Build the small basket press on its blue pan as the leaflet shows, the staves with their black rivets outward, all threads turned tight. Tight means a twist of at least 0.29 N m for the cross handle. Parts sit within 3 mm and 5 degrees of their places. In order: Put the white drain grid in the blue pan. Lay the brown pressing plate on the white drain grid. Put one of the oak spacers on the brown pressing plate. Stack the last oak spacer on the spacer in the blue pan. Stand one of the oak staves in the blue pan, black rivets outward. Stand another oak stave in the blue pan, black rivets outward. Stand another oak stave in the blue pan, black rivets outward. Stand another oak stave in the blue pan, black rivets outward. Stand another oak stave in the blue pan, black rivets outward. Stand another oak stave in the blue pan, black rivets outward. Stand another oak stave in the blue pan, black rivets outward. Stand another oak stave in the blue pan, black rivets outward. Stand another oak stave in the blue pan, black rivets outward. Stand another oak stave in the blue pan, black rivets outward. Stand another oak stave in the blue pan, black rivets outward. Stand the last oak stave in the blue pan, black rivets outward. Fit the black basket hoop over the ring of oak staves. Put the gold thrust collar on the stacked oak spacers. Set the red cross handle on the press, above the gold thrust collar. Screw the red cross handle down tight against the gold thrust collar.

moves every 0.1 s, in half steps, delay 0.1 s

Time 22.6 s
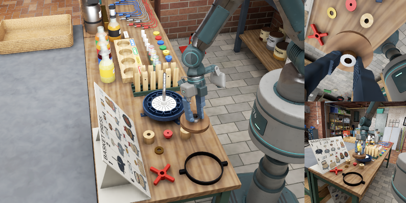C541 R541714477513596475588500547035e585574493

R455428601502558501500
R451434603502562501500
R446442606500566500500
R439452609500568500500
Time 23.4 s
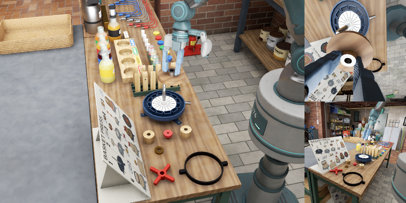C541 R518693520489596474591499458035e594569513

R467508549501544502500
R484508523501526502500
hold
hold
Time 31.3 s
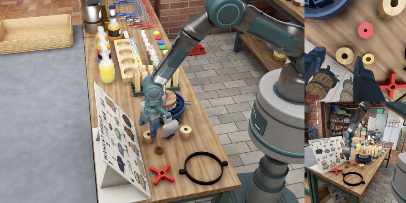C541 R496747481500600500558500418068e554607487

R498548503
R498536503499500502467
R502520504
hold
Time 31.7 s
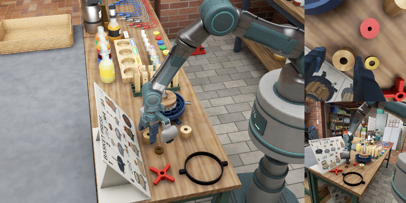C541 R495756481500600500558500418068e550614487

R502498501
hold
hold
R503492500
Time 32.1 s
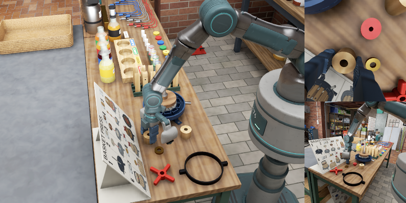C541 R495757481500600500558500418049e550614487

R503468502
R504438508
R508410523
R514396539
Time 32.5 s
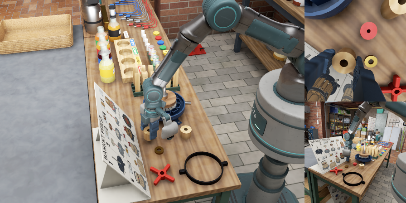C541 R495749482499600500558500418049e552610488

R517390552
R520392554
R523392554
R524392552
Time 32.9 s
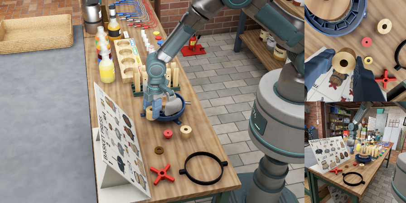C541 R498729491499600499558500418049e563594494

R526392553
R529396555
R533408568
R537422583
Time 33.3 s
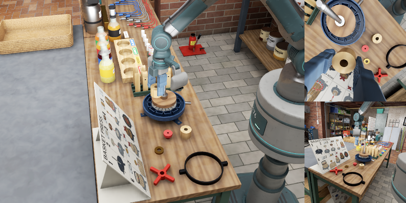C541 R504705504499600499558500418049e576580500

R537444596
R535464599
R528490581
R519506556
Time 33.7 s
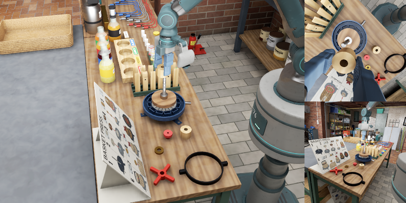C541 R511696521499600499558500418049e586574507

R510508524
R504502505
hold
hold
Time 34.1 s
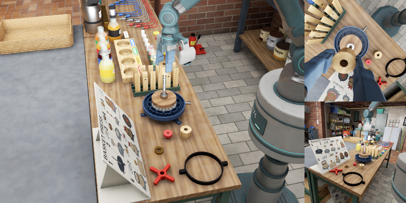C541 R513697528500600500558500418049e586574511

hold
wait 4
R502508497
R502520497502500501500
R502528497
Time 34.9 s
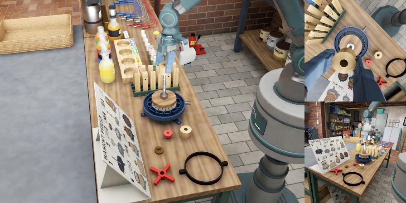C541 R513698528500600500558500418049e586574511

R504530498
R503542500
R503558500
R501572498
